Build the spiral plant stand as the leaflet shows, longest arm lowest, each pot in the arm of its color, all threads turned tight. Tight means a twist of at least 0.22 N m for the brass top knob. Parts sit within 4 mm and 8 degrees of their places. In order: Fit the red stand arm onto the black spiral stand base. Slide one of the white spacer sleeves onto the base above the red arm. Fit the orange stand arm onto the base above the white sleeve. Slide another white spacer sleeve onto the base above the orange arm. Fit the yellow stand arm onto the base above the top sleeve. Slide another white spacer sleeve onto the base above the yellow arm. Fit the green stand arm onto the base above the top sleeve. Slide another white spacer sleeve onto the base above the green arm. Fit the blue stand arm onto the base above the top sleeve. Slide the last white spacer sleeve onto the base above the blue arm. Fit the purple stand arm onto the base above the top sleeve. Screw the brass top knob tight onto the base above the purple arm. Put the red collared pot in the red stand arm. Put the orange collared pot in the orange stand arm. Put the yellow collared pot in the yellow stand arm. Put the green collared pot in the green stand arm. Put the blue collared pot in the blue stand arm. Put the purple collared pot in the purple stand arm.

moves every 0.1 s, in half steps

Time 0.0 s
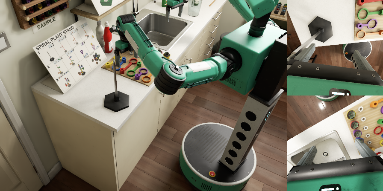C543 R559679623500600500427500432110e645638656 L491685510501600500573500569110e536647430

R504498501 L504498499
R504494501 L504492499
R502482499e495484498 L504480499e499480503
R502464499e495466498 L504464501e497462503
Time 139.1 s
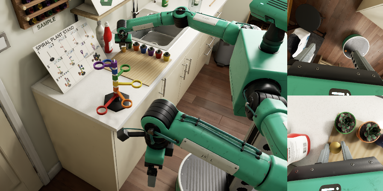C543 R477736620500594534600500500033e567660589 L520662346501600500518500598110e604625309

R500476477500478500500
R498454452500456500500
R498436429500434500500
R495426408498416501500
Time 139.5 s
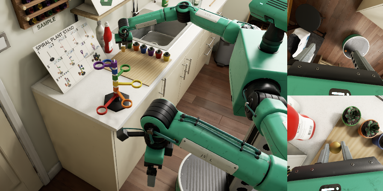C543 R476728610490594533595499530033e572653596 L520662346501600500518500598110e604625309

R494422398498408501500
R494418394498404501500e524456519
R496418393500406500500e517462511
R497416395500410500500
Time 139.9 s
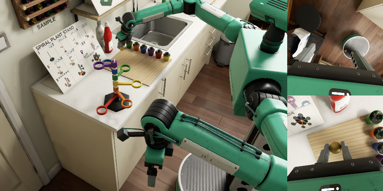C543 R474712589472594519555500583033e579644601 L520662346501600500518500598110e604625309

R497414395500410500500
R498412399500412500500
R501408400498416501500
R502406404497420499500
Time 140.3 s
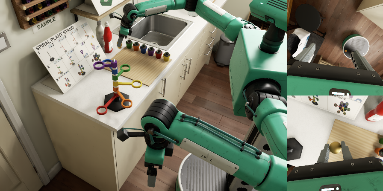C543 R473694567466594498494500600033e580639600 L520662346501600500518500598110e604625309

R503406408500422500500
R503404408500424500500
R503404408500424500500
R505410405500420500500e457472443
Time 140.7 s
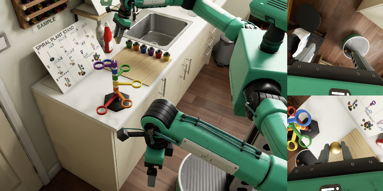C543 R473677549471594482448500585033e574634593 L520662346501600500518500598110e604625309

R506418398500416500500
R509434389500410500500
R509454382498406501500
R509476376498402501500
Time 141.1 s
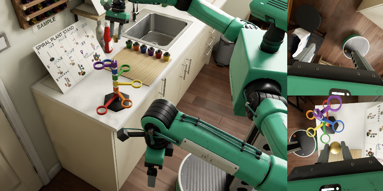C543 R474660523491594467404500529033e562630578 L520662346501600500518500598110e604625309

R510494378500402500500
R511510386501408502500
R510520401501420502500
R508518432500442500500
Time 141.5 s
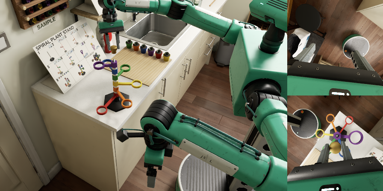C543 R475662499513594468407500464033e551632554 L520663346501600500518500598110e604625309

R507510459500462500500
R505504485498482501500
hold
hold
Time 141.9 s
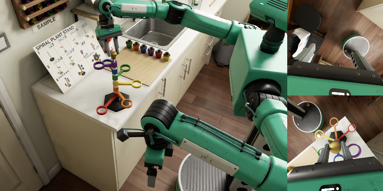C543 R475664493518594471415500448033e549633546 L520662346501600500518500598110e604625309

hold
hold
hold
hold
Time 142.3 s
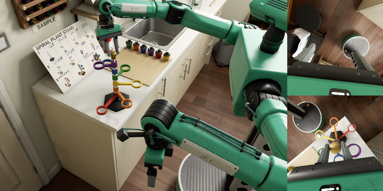C543 R475664493518594470415500448033e549633546 L520663346501600500518500598110e604625309

R505498502
hold
hold
hold
R505498502
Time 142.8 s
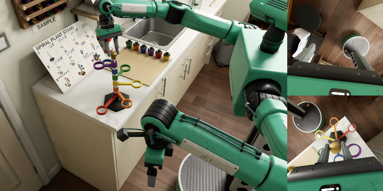C543 R475664493518594470414500448033e549633546 L520662346501600500518500598110e604625309

R505502502
R505506502
R504508501
R504506501
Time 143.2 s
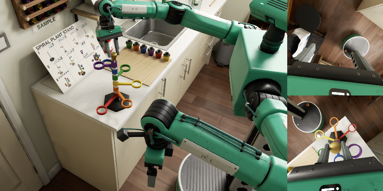C543 R475665493518594470414500448033e549634547 L520662346501600500518500598110e604625309

R503506503
R503494503
hold
R504492501
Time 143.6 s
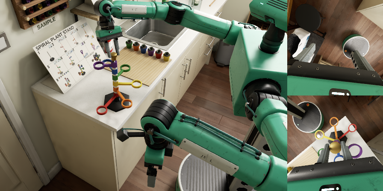C543 R475665493518594470414500448033e549634547 L520662346501600500518500598110e604625309

hold
hold
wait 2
R504500501
R504502501
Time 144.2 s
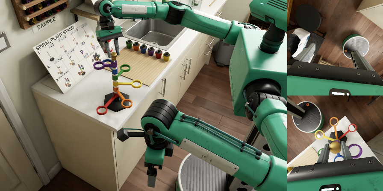C543 R475666493518594471414500448033e549634547 L520662346501600500518500598110e604625309

hold
R504500501
R504500501
R504500499
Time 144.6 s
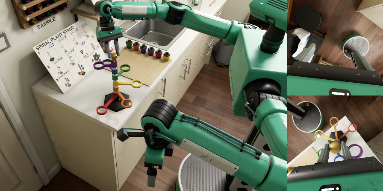C543 R475666493518594471414500448033e549634547 L520662346501600500518500598110e604625309

R504500499
R506500498
hold
R506500498
R506500498
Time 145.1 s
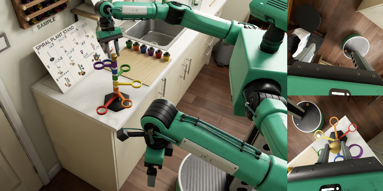C543 R475667493518594471414500448033e549635547 L520662346501600500518500598110e604625309

R506500498
R506500498
R506500498
R506500498
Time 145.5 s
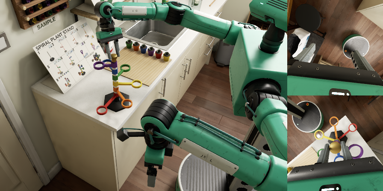C543 R475667493518594471414501448033e549635547 L520662346501600500518500598110e604625309

R506500498
R506500498
R506502498
hold
R506502500
hold
R504502501
hold
R506500500
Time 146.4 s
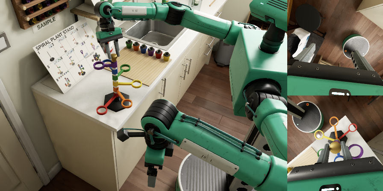C543 R475667493518594471414501448033e548635547 L520662346501600500518500598110e604625309

R508500497
R507500495500500500500
hold
R507498495
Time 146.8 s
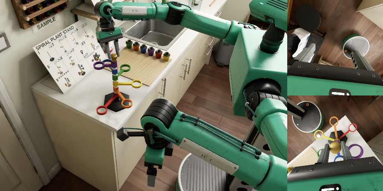C543 R475667493518594471414501449033e549635547 L520662346501600500518500598110e604625309

R506498494
R505500496
hold
hold
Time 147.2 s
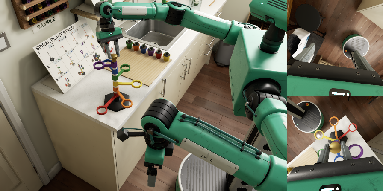C543 R475667493518594471414501449033e548635547 L520662346501600500518500598110e604625309

R506502498
R508502497
R509500497
hold
R509500497
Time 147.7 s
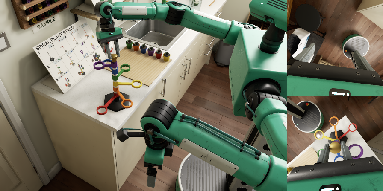C543 R475667493518594471414501449033e549635548 L520663346501600500518500598110e604625309

R511500496
R510498499
R508500497
R506500498
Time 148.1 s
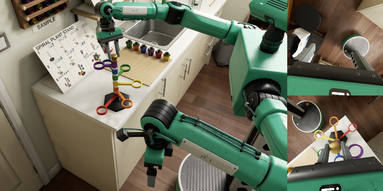C543 R476667492518594471414501449033e549635548 L520663346501600500518500598110e604625309

R506500498
hold
R504500499
hold
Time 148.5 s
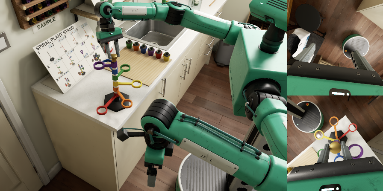C543 R475667493518594471414501449033e549635547 L520662346501600500518500598110e604625309

R507500495
R507500491
hold
R504500492
